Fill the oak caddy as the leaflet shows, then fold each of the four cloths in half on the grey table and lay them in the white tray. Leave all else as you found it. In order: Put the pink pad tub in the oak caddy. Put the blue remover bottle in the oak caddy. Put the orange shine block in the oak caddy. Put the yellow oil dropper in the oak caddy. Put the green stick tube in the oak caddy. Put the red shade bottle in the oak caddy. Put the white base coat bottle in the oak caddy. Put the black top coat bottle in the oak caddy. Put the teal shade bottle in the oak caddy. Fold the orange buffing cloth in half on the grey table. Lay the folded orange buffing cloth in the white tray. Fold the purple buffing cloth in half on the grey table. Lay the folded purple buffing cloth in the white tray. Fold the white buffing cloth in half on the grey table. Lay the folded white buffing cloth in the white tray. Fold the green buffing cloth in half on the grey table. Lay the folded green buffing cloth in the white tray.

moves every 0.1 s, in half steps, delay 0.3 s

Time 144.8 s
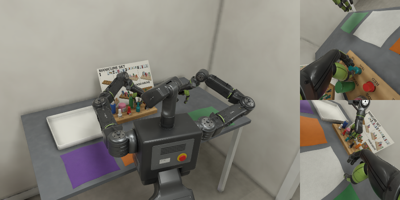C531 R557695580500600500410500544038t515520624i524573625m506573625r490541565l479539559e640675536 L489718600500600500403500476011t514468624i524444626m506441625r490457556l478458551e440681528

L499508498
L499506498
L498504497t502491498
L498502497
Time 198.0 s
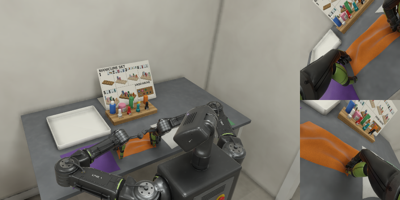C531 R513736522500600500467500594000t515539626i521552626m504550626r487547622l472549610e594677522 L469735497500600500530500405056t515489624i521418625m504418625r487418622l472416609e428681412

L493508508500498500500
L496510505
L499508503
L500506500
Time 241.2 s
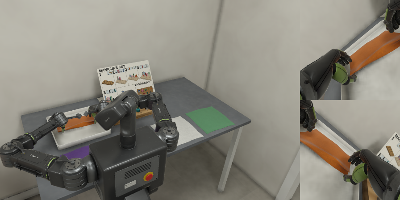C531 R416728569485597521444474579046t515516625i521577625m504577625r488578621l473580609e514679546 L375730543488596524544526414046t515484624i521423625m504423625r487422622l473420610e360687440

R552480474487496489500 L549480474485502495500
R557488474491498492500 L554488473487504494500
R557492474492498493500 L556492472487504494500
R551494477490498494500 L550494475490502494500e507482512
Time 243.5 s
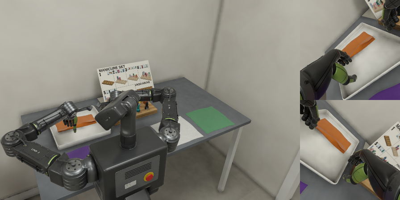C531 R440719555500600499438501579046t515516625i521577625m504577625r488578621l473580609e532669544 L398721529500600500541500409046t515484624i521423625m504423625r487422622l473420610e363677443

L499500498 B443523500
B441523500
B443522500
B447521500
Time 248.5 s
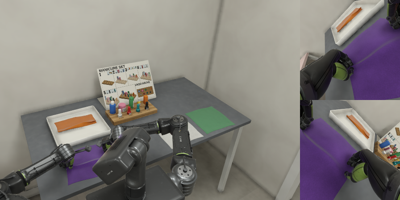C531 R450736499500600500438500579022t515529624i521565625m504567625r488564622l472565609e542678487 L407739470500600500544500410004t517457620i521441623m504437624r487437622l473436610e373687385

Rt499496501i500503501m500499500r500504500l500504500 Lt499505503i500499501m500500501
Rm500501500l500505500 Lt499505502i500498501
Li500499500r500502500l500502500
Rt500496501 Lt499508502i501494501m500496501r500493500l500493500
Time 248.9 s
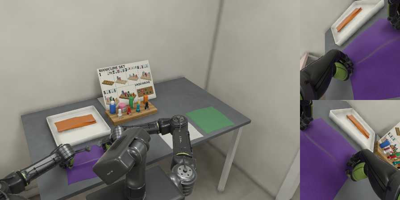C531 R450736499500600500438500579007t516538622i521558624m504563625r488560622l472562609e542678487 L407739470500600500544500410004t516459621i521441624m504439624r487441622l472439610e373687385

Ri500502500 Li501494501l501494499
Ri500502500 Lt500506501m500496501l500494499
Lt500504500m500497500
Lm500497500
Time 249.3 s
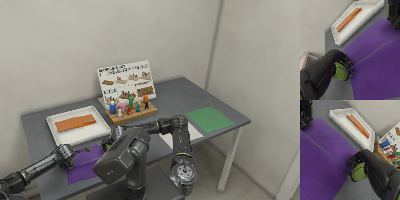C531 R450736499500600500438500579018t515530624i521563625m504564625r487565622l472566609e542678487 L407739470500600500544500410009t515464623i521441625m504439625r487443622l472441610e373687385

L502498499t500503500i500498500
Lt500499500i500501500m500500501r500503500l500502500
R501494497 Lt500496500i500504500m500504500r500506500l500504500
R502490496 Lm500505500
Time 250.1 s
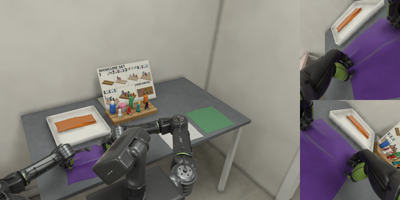C531 R450735498500600500438500579020t515529624i521565625m504564625r487565622l472567609e542678487 L407738470500600500544500410014t515468624i521439625m504438625r487441622l472437609e373687385

Lt500496500i500505500m500506499r500506499l500504500
R501498497t500490500i500509500m500510500r500510500l500510500 Lt500496500i500505500m500506500r500506500l501504500
R501496495501502502500t500487500i500513500m500513500r500511500l500513500 Lt500495500i500506499m500505500l501504500
R505494493503506501500r500511500 Lt500494500i499507498m500505500l500504500
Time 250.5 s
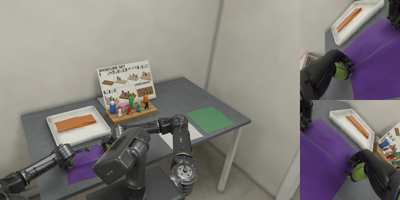C531 R450735498500600500438500579020t515529624i521564625m504564625r487565622l472567609e543678487 L407738470500600500544500410004t515464624i521445626m504444625r487448622l472443609e373687385

R508496491503508501500 Lt500493500m500505500l500504500
R505498488500506500500 Lt500491497m500503499l500504500
R503498494500504500500 Lt501484494i499511496m501505497
R501498497 Lt502477491i499514495m501507496
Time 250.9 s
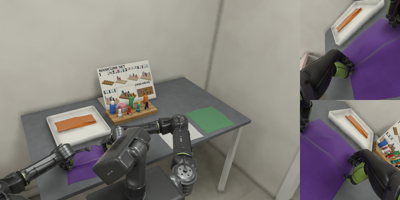C531 R450734498499600501440499580043t515518624i521576625m504576625r487575622l472578609e543677487 L407738470500600500544500410000t515462625i522447626m504449626r487453622l472447609e373687385

hold
R501500497
R501502497
R502504499
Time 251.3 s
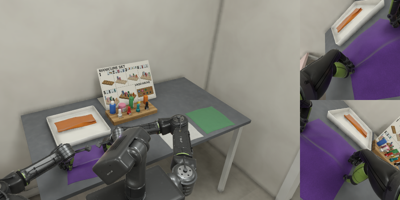C531 R451734496499600502443498582046t515516624i521577625m504577625r487578622l472579609e542677487 L407738470500600500544500410000t515462626i522450626m504450626r487453622l472451609e373687385

R502504499
R502502499
R501502497
hold
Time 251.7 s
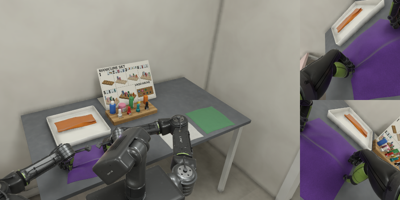C531 R451735496499600501443498582046t515516624i521577625m504577625r487578622l472579609e542678487 L407738470500600500544500410000t516462625i523450626m504451625r487453622l472451609e373686385

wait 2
Rt500506500i500495500m500496500r500495500l500494500 L501500497
hold
R500498500i500495500m500496500r500495500l500494500 L501498497
Rt500505500i500495500m500496500r500495500l500495500
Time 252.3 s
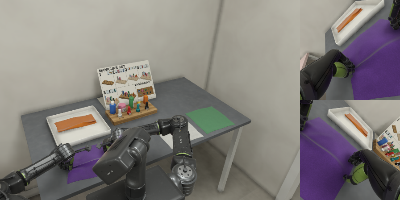C531 R451736496499600501443498582046t515516624i521577625m504577625r487578622l472579609e542678487 L407738470500600500544500410000t516462625i523450626m504451625r487453622l472451609e373686385

Ri500495500m500496500r500495500l500495500
Rt500504500i500495500m500496500r500495500l500495500
Rt500505500i500495500m500496500r500495500l501495500
Rt500506500i500495500m500496500r500495500l501495500
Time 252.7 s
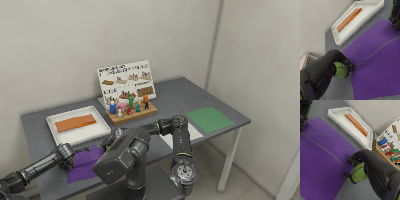C531 R451736496499600501442498582035t515522624i521571625m504572625r487572622l472572609e542678487 L407738470500600500544500410000t516462625i523450626m504451625r487453622l472451609e373686385

Rt500506500i500495500m500496500r500495500l500495500
Rt500506500i500495500m500496501r500495500l500495500
Rt500507499i500495500m500496500r500495500l500495500
Rt500507499i500495500m500495500r500495500l500495500
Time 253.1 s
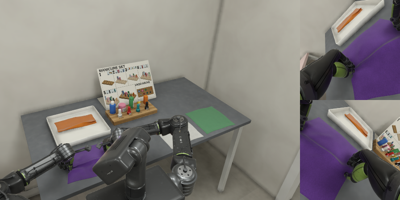C531 R451736496499600501442498582025t515526625i521564625m504567625r487565622l473565609e542678487 L407738470500600500544500410000t516462625i523450626m504451625r487453622l472451609e373686385

Rt500507500i500494500m500494500r500494500l500495500
Rt500505500i500494500m500495500r500494500l500495500
Rt500505500i500494500m500494500r500494500l500495500
Rt500507499i500494499m500494499r500494500l500495500
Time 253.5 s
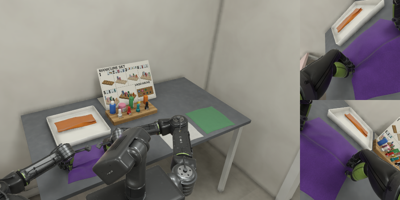C531 R451736496499600501443498582013t515532624i521558626m504562625r487559622l472559609e542678487 L407738470500600500544500410000t516462625i523450626m504451625r487453622l472451609e373686385

Ri500493499m500494500r500494500l500495500
Rt500506499m500494499
Rt500502499m500494499
Rt500503499i500498499
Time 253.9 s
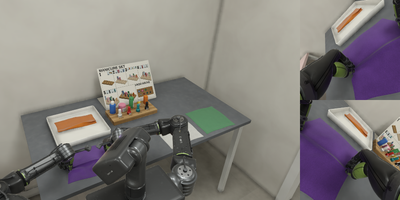C531 R451736496499600502443498582002t515537625i521552626m504555626r487551622l472553609e542678487 L407738470500600500544500410000t516462625i523450626m504451625r487453622l472451609e373686385

Rt501510497i499494498m501498499
Rt502518495i499492497m501497498
Rt503524491i498489495m501495497 Lt502477491i497512495
R502496499i498488495 L502496499t502475490i497513494m501506497
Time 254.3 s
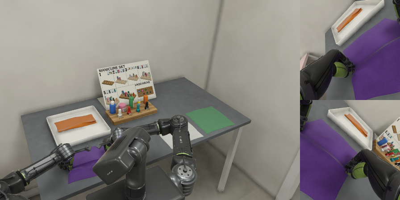C531 R451736496499600502442498582000t515536625i521549625m504550626r487547622l472549609e542678487 L407738470500600500544500410000t516462625i523450626m504451625r487453622l472451609e373686385

R502494499499500498500t502523491 L502494499
R502488499t503522491i500486494 L500488500
R500482500 L501482497
R502476499 L501476497
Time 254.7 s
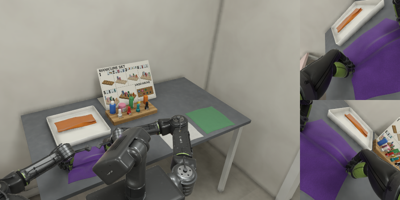C531 R451736496499600501442498582000t514539625i520551626m504551625r487547622l472549609e542678487 L408738470500600500544500410000t516461625i524449626m504451626r487453622l472451609e373686385

R502472499i495489495 L501470497
R502462499 L501458497502502499500
R502452499497500499500 L502450496
R503448498i499487495e502470496 L503448494
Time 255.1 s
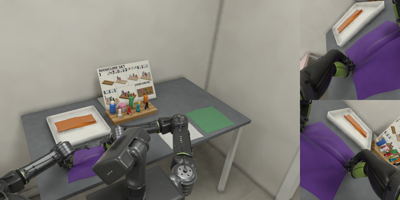C531 R451732496500600501442499582000t515540624i525548625m504551626r487547622l472549609e542677487 L407734470500600500544500410000t517460625i525449626m504451626r487453622l472451609e373685385

R506448494 L506448490
R508450491 L507450484
R510450485 L511450482
R512452481502498499500i496489495 L513452479e499474494
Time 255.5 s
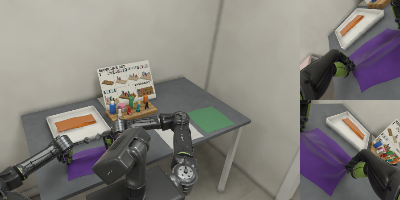C531 R451722496500600500442500582000t513540624i522549625m504552626r487547622l472549609e543672487 L408724469500600500543500410000t517460625i525449626m504451626r487453622l472451609e373681384

R513456479 L514456476e501470495
R514460480500498500500 L512460477
R513466483 L510466478498498501500
R509470488i499487495 L509472483
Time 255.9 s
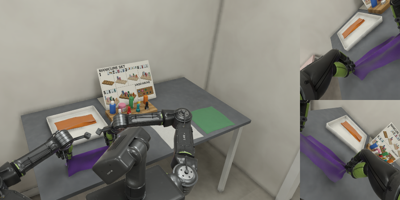C531 R454712493500600500442500581000t513541624i522549625m504552626r487547622l472549609e545667486 L410714465500600500543500410000t517460625i525449626m504451626r487453622l472451609e373676383

R507480492 L505480488
hold
R503496498
hold
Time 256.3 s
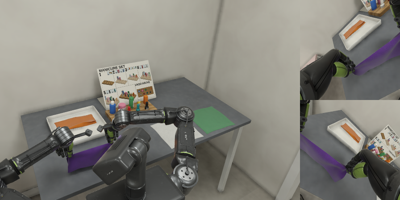C531 R455706489500600500441500581000t512541624i521550625m504552626r487547622l472549609e546664485 L412708462500600500544500410000t517460625i525449626m504451626r487453622l472451609e373671382

hold
hold
hold
hold
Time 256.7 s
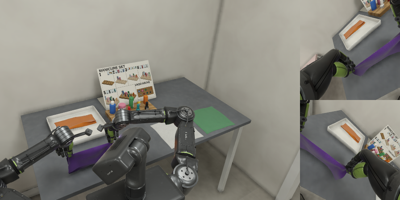C531 R456705489500600500441500581000t513541624i521549625m504552626r487547622l472549609e547663485 L412707461500600500544500410000t517460625i525449626m504451626r487453622l472451609e373671382

hold
hold
hold
hold
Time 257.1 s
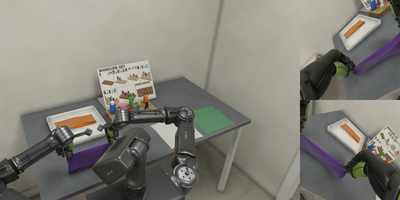C531 R456705489500600500441500581000t513541624i521549625m504552626r487547622l472549609e547663485 L412707461500600500544500410000t517460625i525449626m504451626r487453622l472451609e373671382

hold
R499510503496500498500 L498510501497498499500
R497522506495502496500 L494522506494498497500
R493534516492502493500e486508504 L491534512491498496500
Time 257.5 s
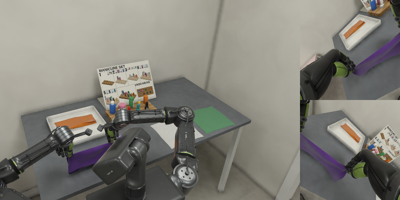C531 R456705489500600500441500581000t513541624i521549625m504552626r487547622l472549609e547663485 L412707461500600500544500410000t517460625i525449626m504451626r487453622l472451609e373671382

R489540520491502492500 L488540519490498494500
R487540526491502492500 L483540526490498494500
R485538530490500494500 L480538530488498495500
R482536533490500494500 L479534531488500495500
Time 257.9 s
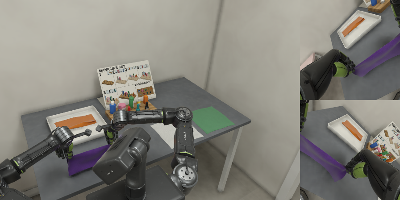C531 R455710491504600495442506581000t513541624i521550625m504552626r487547622l472549609e545664485 L411712463503600495545494411000t517460625i525449626m504451626r487453622l472451609e373673383

R482536533492500493500 L480534533490500494500
R482534533492500493500 L479534531491500496500
R482534533492500493500 L479534531491500496500
R482536533492500493500 L479534531490500494500
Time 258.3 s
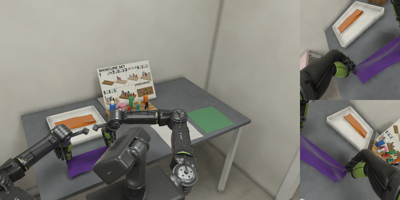C531 R451718497508599487443515581000t513541624i521550625m504552626r487547622l472549609e540668486 L408720469507599486545484412000t517460625i525449626m504451626r487453622l472451609e375676388

R482536533492500493500 L479534531490500494500
R482534533492500493500 L479536531491500496500
R482534533492500493500 L479534531491500496500
R483530531493500492500 L480530530491500496500
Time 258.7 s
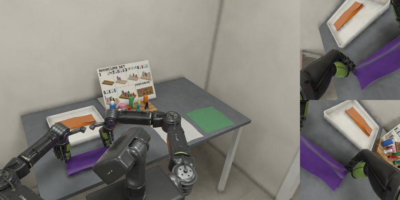C531 R447725504513597480444524579000t513541624i521550625m504552626r487547622l472549609e533673487 L403727476511597479544476414000t517460625i525449626m504451626r487453622l472451609e378680394

R485524527494500494500 L481524527492500498500
R490516522495500496500 L484516521495500499500
R493512516 L489512513497500499500
hold
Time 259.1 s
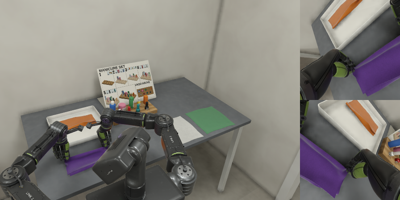C531 R443732510519595474445532577000t513541624i521550625m504552626r487547622l472549609e524677486 L400734483515595472543468416000t517460625i525449626m504451626r487453622l472451609e383683400

R502502503
hold
hold
hold
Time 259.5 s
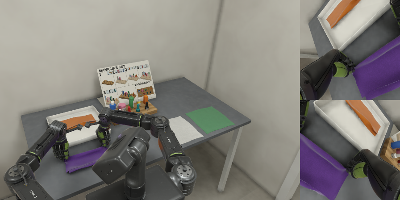C531 R441734513520594472446534577000t513541624i521550625m504552626r487547622l472549609e519679485 L398736486516594470542466416000t517460625i525449626m504451626r487453622l472451609e386684404

R502498499503500501500t504517494i499490496m500495497r500502500l500501500 L499498498504500502500t500480492i495511495m500504497r500498500l500498501
R501496497506500503500t503504497i500501499m500503498r500508500l499507501 L499496498507500505500t499494496i496502498m499494499r499489501l498492501e492496491
R503494498511500507500t503490500i500513501m500512499r499517500l499517501e516492504 L498496497511500507500t499510499i497488500m500485500r499478502l499482501
R505494497515500510500t503485501i500516501m500513500r500514500l501518500 L500494496514500508500t499517500i499484501m500481501r500481500l500480500
R504492495517500513500t502484501i500516499m500512500r501508499l501513499 L501492495517500509500t500519500i498483499m500485500r501488499l501487499
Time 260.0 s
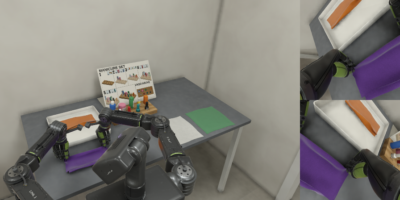C531 R441734513519594473445533577000t513541624i521550626m504553626r487548622l472550609e519679485 L398736486515595472543468415000t516459625i524448626m504451625r487452622l472450609e385684404

R503490494520500514500t500492501i500507499m500505500r501507500l501506499 L506492494519500510500t500510500i499491499m500493500l501494499
R503488494520500514500r500505500 L505490493522500510500t500503500i499498499
R502488492517500513500 L505488493522500510500
R503488494515500510500 L503488494517500509500t500499500
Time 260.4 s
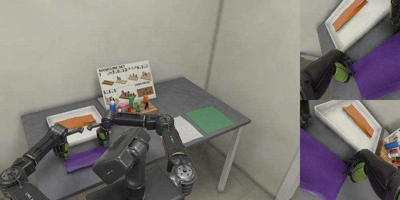C531 R441733513511598484443519580025t515527624i521567626m504567625r488563621l472569609e525677486 L398735486509598482545480413029t515475624i521431626m504431625r487431622l472430609e382683399

R504490495512500509500 L502490496513500506500t500499500
R502492496 L501492497
hold
hold
